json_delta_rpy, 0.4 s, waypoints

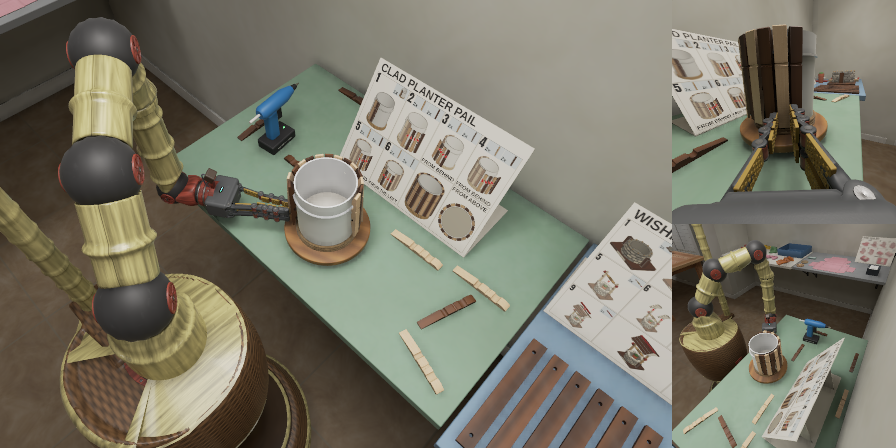R 416 78 70, 52 -86 -1, -86 -52 0, 18. Base. Camera 23 -472 1001, 40 38 -83, 69 -72 0

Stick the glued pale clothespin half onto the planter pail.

{"arm": {"position": {"x": 1.6, "y": -2.9, "z": -0.1}, "grip": 0.12}}
